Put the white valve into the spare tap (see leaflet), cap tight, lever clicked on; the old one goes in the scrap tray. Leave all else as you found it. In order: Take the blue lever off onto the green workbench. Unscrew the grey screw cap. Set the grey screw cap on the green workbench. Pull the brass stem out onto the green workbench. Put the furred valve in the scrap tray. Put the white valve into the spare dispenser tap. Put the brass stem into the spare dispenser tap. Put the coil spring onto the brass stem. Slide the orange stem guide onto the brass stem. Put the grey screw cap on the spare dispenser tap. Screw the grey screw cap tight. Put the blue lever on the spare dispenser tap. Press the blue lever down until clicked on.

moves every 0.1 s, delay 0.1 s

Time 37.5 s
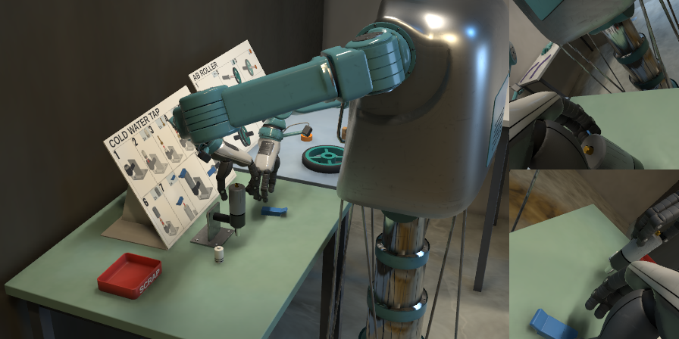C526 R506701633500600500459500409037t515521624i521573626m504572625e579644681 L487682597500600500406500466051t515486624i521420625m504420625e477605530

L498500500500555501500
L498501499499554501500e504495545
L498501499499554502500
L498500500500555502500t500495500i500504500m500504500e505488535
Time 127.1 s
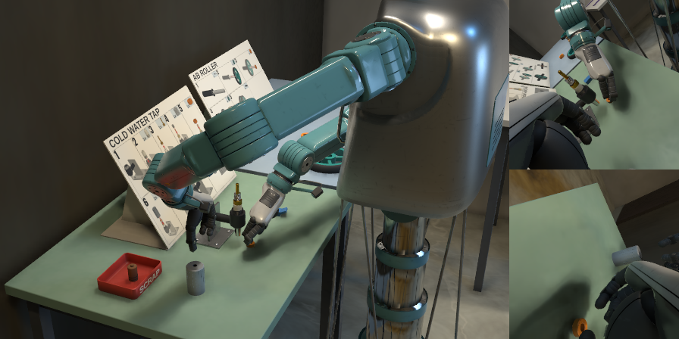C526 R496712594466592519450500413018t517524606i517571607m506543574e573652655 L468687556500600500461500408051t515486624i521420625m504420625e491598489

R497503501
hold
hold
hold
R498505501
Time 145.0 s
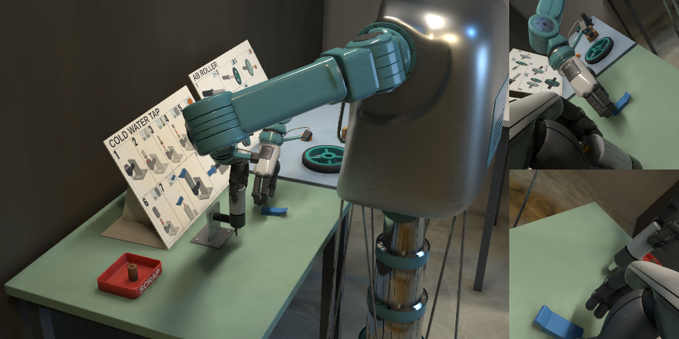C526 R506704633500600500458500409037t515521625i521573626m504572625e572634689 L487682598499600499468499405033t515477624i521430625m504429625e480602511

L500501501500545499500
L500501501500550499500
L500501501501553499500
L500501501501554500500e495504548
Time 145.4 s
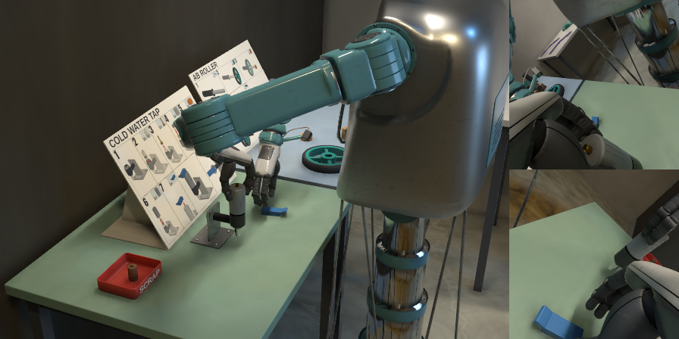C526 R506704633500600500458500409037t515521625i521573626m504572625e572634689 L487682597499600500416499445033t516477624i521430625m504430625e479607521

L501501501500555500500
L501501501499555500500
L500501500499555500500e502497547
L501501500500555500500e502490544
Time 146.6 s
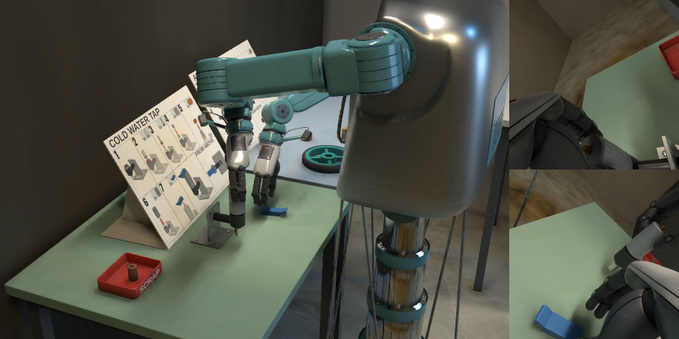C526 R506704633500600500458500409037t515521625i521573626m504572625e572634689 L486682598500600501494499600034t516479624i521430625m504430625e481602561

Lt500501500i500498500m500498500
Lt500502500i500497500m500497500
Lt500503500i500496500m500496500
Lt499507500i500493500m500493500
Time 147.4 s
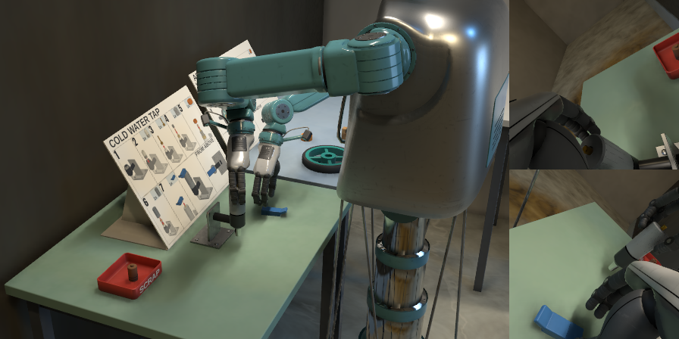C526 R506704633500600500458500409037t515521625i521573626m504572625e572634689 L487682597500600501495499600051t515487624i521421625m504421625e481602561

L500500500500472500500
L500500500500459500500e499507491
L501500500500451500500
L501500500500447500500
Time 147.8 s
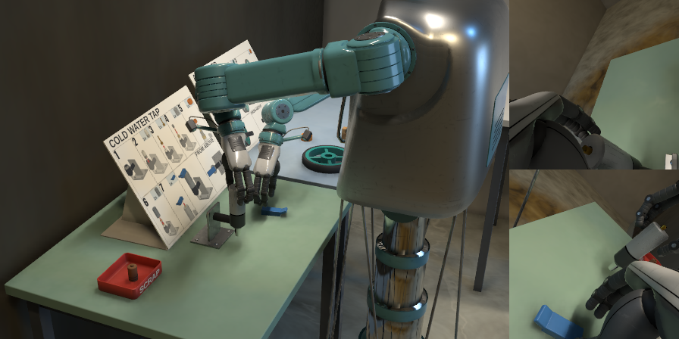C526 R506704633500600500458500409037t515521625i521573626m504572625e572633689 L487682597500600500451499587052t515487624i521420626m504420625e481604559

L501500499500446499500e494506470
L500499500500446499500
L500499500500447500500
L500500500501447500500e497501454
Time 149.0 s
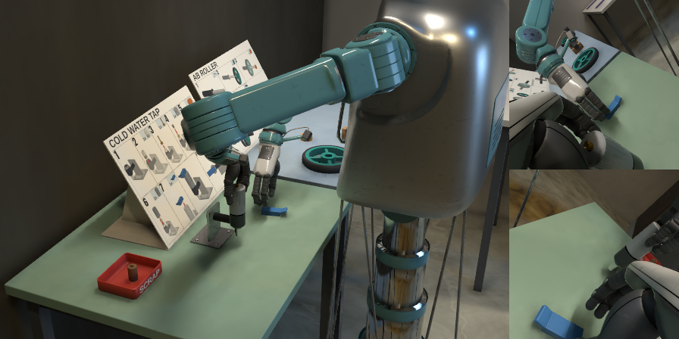C526 R506704633500600500458500409037t515521625i521573626m504572625e572634689 L486682598499600499465499406052t515487624i521420626m504420625e480603513

L503500501501465499500e518528479
L501500500500460500500e525542480
L498500500500456501500
L497500500500451501500
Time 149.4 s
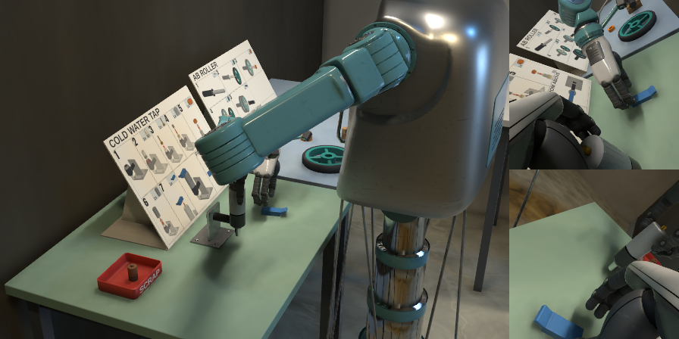C526 R506705633500600500458500409037t515521625i521573626m504572625e572634689 L487682598501600499527499404052t515487624i521420626m504420625e488616504

L498499501500447501500
L498500501500445501500
L499500500500445501500t500497500i500503500m500502500
L499500500500445501500t500494500i500505500m500505500
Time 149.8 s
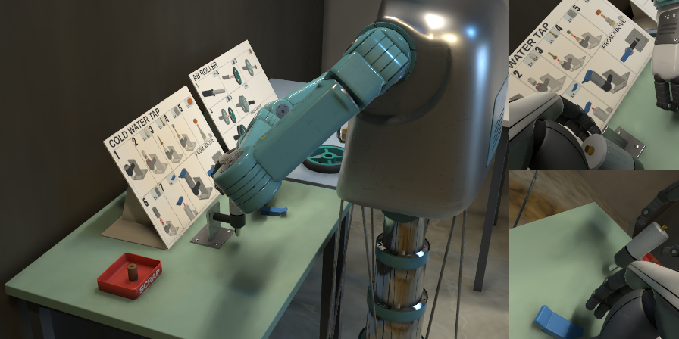C526 R506704633500600500458500409037t515521625i521573626m504572625e572633689 L486682598501600500582500443052t515487624i521420626m504420625e494628509

L500500500499447500500i500505500
L501500500499455500500t500495500i500506500m500505500
L501501500499466500500t500501500i500506500m500505500e507512534
L500501499498481500500i500506500m500505500
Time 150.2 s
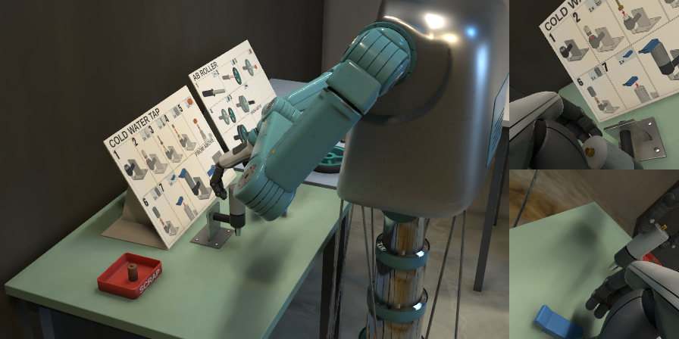C526 R506705633500600500458500409037t515521625i521573626m504572625e572633689 L486682598500600502599500510040t515482624i521427626m504426625e501642526

L500500500498493500500i500507500m500505500
Li500507500m500505500
Li500504500m500505500
Li500501499m500505500
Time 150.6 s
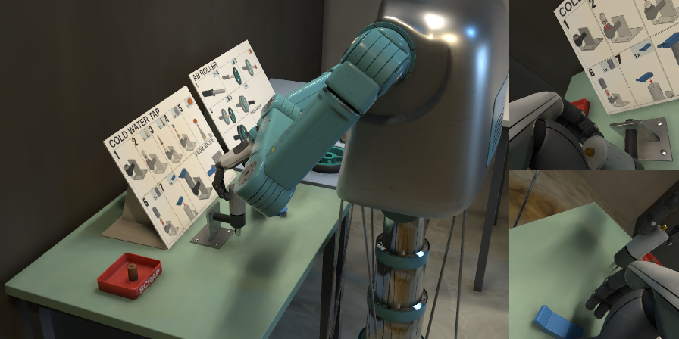C526 R506704633500600500458500409037t515521625i521573626m504572625e572634689 L486682598500600500598500522036t515484624i521433626m504433625e502643531

Lm500502500
L501500500500507500500t500494499i500507498m500501499
L501500501500520500500t500489499i500510498m500502499e490489482
L501500501500534500500t500488499i500511498
L501500501500546500500m500503499
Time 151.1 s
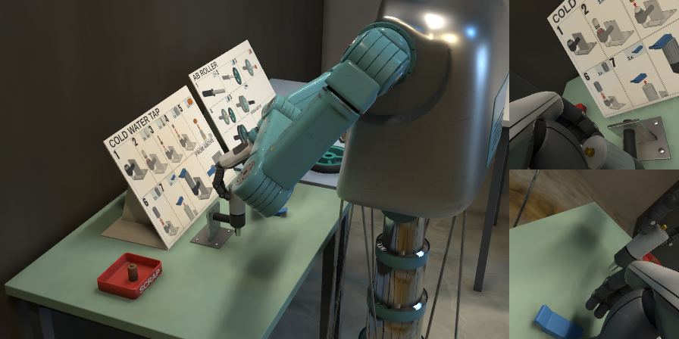C526 R506705633500600500458500409037t515521625i521573626m504572625e572633689 L486682598500600500600500509034t515482624i521433626m504434625e500641528

L502501500500552499500e485468455
L502501500500554499500t501489498i499511497m500504499
L502501499500554499500
L502501498500554499500i499512497
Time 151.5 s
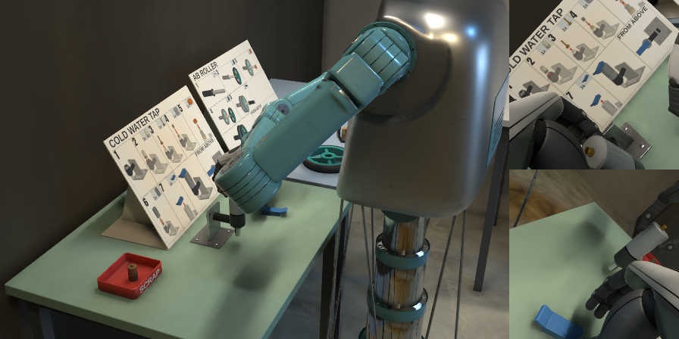C526 R506705633500600500458500409037t515521625i521573626m504572625e572633689 L486682598500600499574500433033t515481625i521433626m504434625e492625508

L502501498501551499500e485463484
L501501498501546499500
L501501497500542499500
L500501497500539499500e483472512
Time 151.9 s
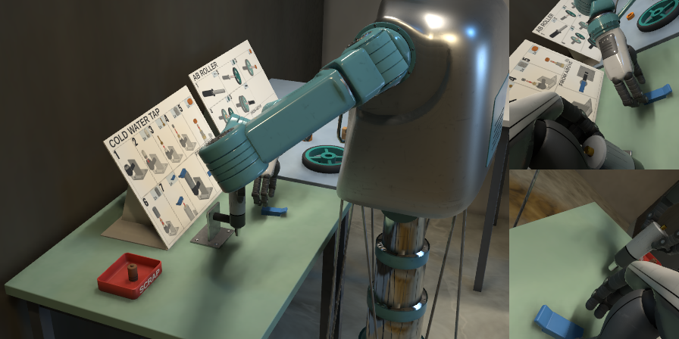C526 R506705633500600500458500409037t515521625i521573626m504572625e572634689 L487682598500600500511500401033t515481624i521433626m504433625e485611506

L499501497499536500500
L499501497499535500500
L499501497499540500500
L498501497499546500500
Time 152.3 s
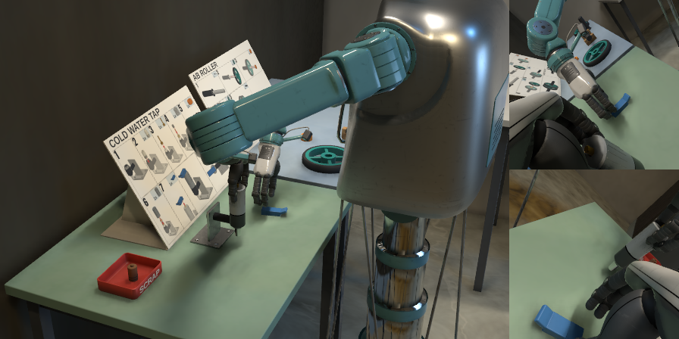C526 R506705633500600500458500409037t515521625i521573626m504572625e572634689 L487682598500600500465500406033t515480624i521433626m504433625e481606511

L498501498500550500500
L498501498500552500500
L498501498499554500500e494501547
L498501498499555501500
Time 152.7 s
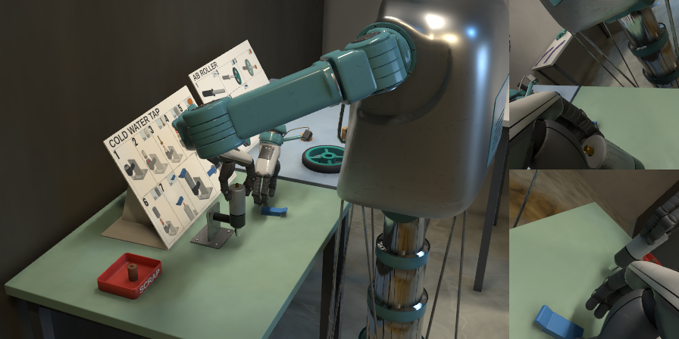C526 R506704633500600500458500409037t515521625i521573626m504572625e572634689 L487682598500600501408501461033t515480624i521433626m504433625e478609530

L497500498499554501500
L497500499499554501500e501495548
L497501500499555501500e502490546
L497500500499555501500
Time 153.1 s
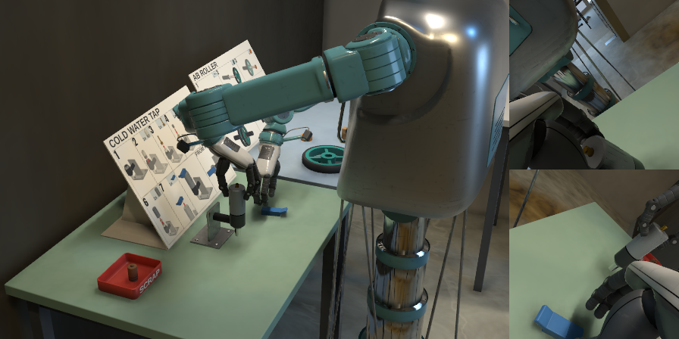C526 R506704633500600500458500409037t515521625i521573626m504572625e572634689 L487682597501600501408500539033t515481624i521433626m504433625e479607549

L497500500499554501500e505491533
L497501501499554501500
L497500501500549501500
L498500501500539501500
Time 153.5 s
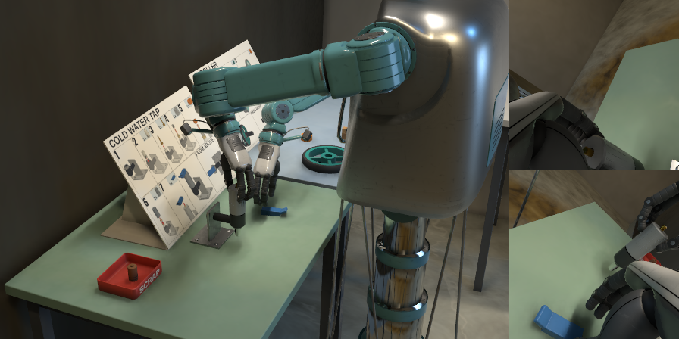C526 R506704633500600500458500409037t515521625i521573626m504572625e572633689 L487682597501600500462500593033t515481624i521433626m504434625e481604559

L498500501500526501500t501495499i500506498m500502499e500491508
L499500502500514501500t500499500i500499500m500499500
L499500502500506501500t500501500
Lt500501500i500498500m500498500
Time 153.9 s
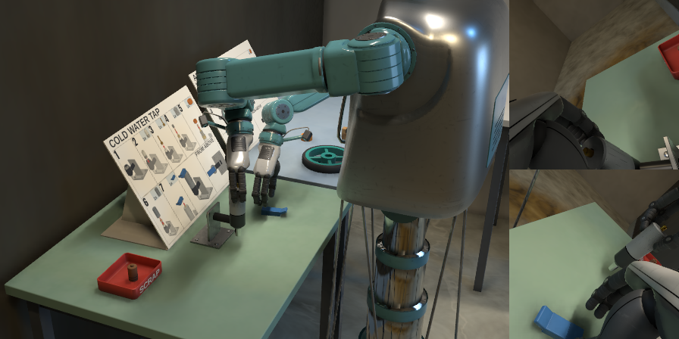C526 R506705633500600500458500409037t515521625i521573626m504572625e572634689 L487682597500600500493500600034t515482624i521432626m504433625e481602561

Lt500502500i500499500m500498500
Lt500503500i500498500m500497500
Lt500508500i500488499m500489500
Lt500506500i500488499m501488500
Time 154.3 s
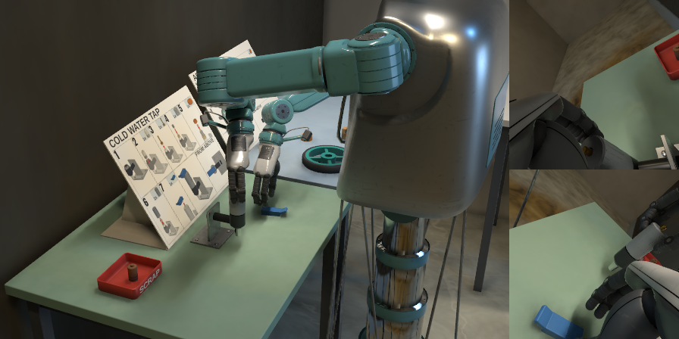C526 R506704633500600500458500409037t515521625i521573626m504572625e572634689 L486682597500600500495500600043t515485624i521427626m504428626e481602562

Lt500502500i500492499m500492500
Lt500498500i500499500
L500500500500489500500
L501500500500474500500m500501500
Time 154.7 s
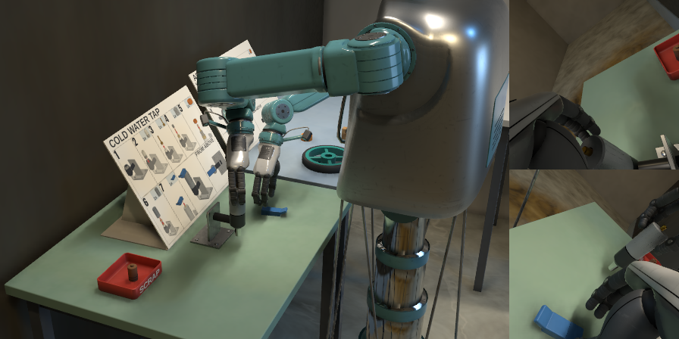C526 R506704633500600500458500409037t515521625i521573626m504572625e572634689 L486682597500600500489500599052t515487624i521420626m504419626e481602561

L500500499500460500500
L500500499500451500500
L501500500500447499500e496507477
L501500500500447499500
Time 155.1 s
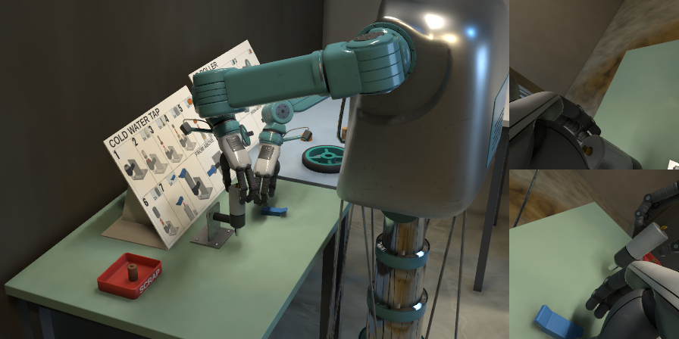C526 R506705633500600500458500409037t515521625i521573626m504572625e572634689 L487682597500600500429500570051t515486624i521420626m504420626e480606554

L500500501500447500500
L501501500501446500500e496505458
L501500500501446500500
L500500500501446500500e500500452
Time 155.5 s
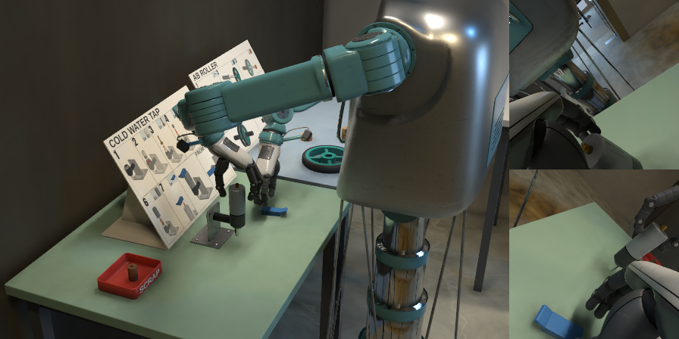C526 R506704633500600500458500409037t515521625i521573626m504572625e572634689 L487682597500600500400500508051t515486624i521420626m504420626e478608543

L500500501501446500500
L501500500501447500500
L501500500501450499500e506493458
L500500500501453500500
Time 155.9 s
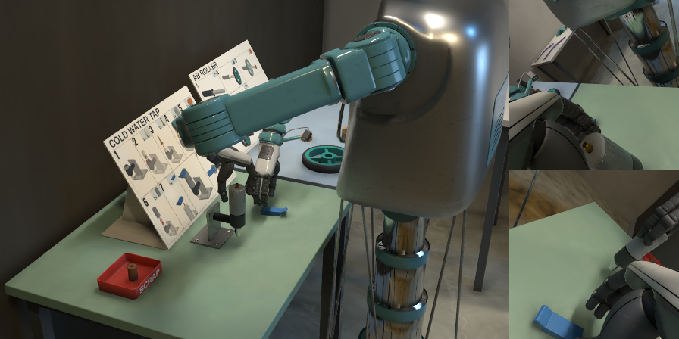C526 R506705633500600500458500409037t515521625i521573626m504572625e572633689 L487682598499600499424499435051t515486624i521420626m504420626e479608522

L500500501500456500500
L501499501501461500500
L502499501501465500500e511510480
L503499501501464499500e519529479
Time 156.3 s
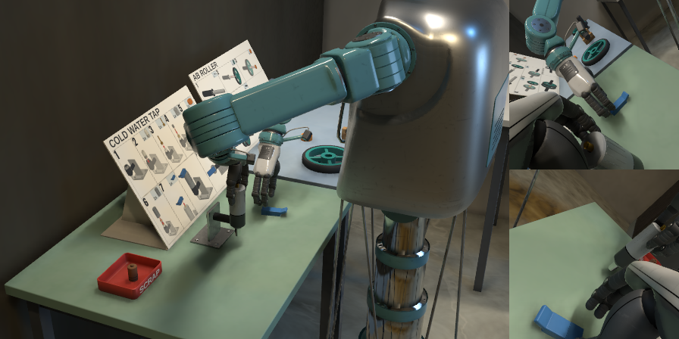C526 R506704633500600500458500409037t515521625i521573626m504572625e572633689 L487682598500600500482499402051t515486624i521420626m504420626e482605509

L501501500500460499500e525541481
L499501500500456500500
L497500500500451501500
L498499501500447501500
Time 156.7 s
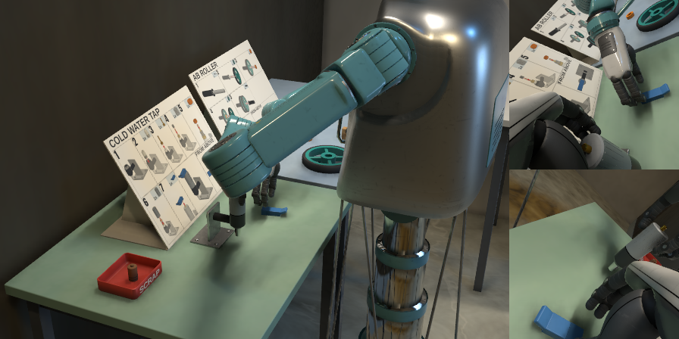C526 R506704633500600500458500409037t515521625i521573626m504572625e572634689 L487682598501600499535499406051t515486624i521420626m504420626e489618504

L499500501500445501500
L499500501500445501500t500498500i500503500m500503500
L499500500499445501500t500495500i500505500m500506500
L500500500499446500500i500505500
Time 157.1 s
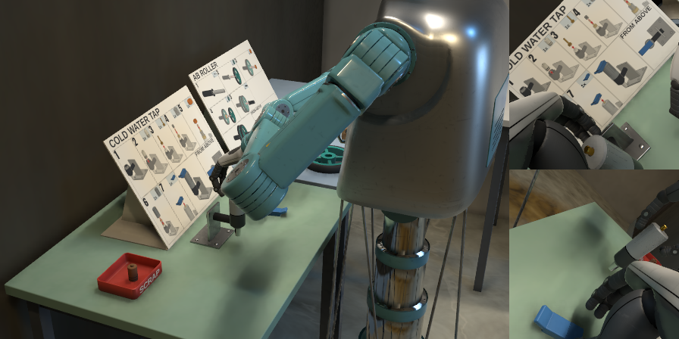C526 R506704633500600500458500409037t515521625i521573626m504572625e572633689 L486682598500600501595500470047t515485624i521423626m504423626e499638517

L501500500499455500500t500496500i500506500m500506500
L501501500498466500500t501500500i500506500m500506500
L501501500498481500500t500501500i500506500m500506500e505507521
Li500506500m500506500
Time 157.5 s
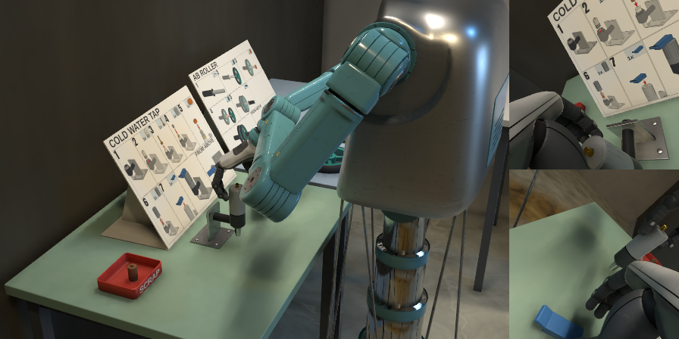C526 R506704633500600500458500409037t515521625i521573626m504572625e572633689 L486682598500600501598500519038t515482624i521429626m504430626e504645529

Lt500501500i500506500m500506500
L501500500500500500500t500499500i500502499m500501499
Lt500494500i500503499m500501499
L502500500500502500500t501490499i499506498m500503498
L501500500500513500500t501488498i499508498m500505498
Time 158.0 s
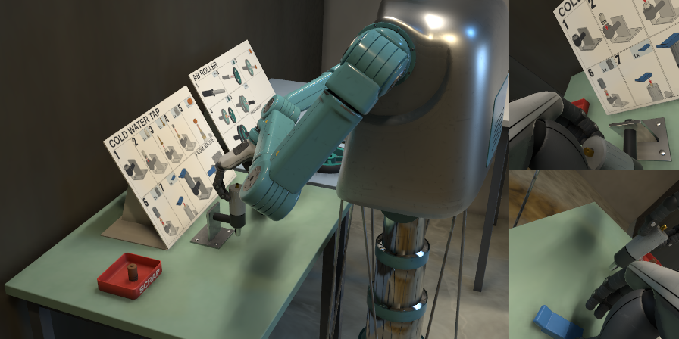C526 R506705633500600500458500409037t515521625i521573626m504572625e572634689 L486682598500600501598500522035t515482624i521432625m504432626e504645531

L501500500500527500500i499509498
L501500501500541500500i500509498
L501500501500550500500t499490498m501504499e482470456
L501500500500553500500
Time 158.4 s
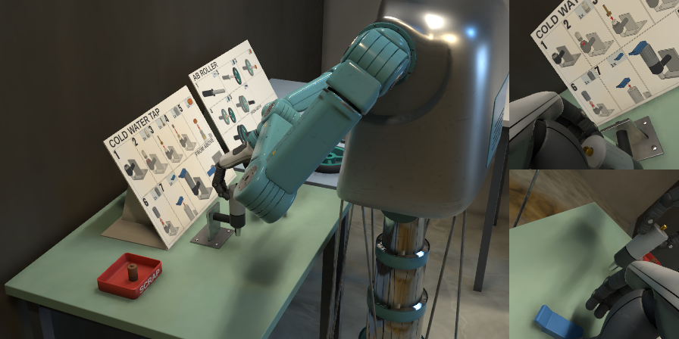C526 R506705633500600500458500409037t515521625i521573626m504572625e572634689 L486682598500600500599500486032t516480624i521433625m503433625e501641522

L501500500500554500500
L502500499500554499500
L501501499500554499500e482461479
L501501499500549499500
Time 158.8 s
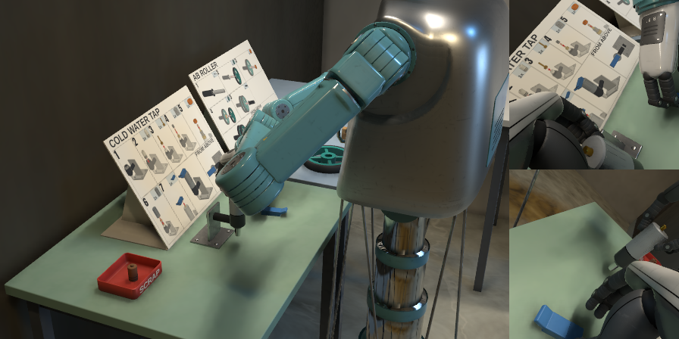C526 R506705633500600500458500409037t515521625i521573626m504572625e572634689 L487682598500600499551500414032t515480624i521433625m504433625e491622505

L501500498501544499500
L500500498500540499500e482470508
L499500498500539500500
L499501498500538500500
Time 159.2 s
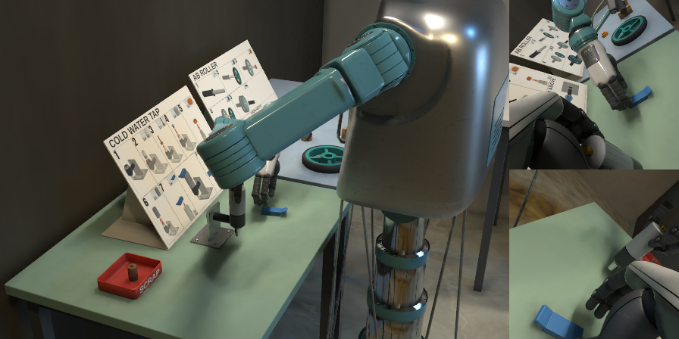C526 R506704633500600500458500409037t515521625i521573626m504572625e572634689 L487682598500600500496500400032t515480624i521433625m504432625e486613506

L498501498500541500500
L498500499499546500500
L499500499499551500500
L498500499500553500500
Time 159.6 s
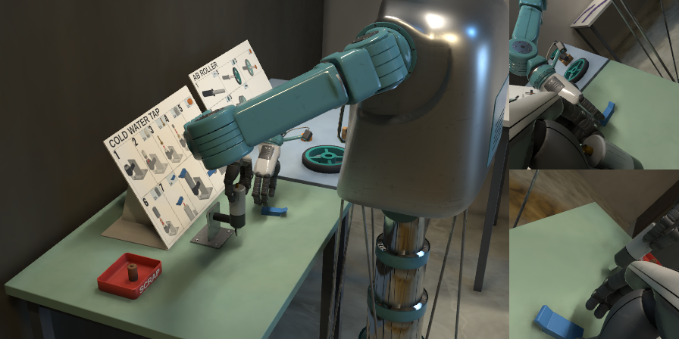C526 R506704633500600500458500409037t515521625i521573626m504572625e572633689 L487682598499600500433499426032t516480624i521432626m504432625e481611519

L498500499500554500500
L498500499499554500500e494498551
L498500500499554500500
L498500500499555500500e500494549
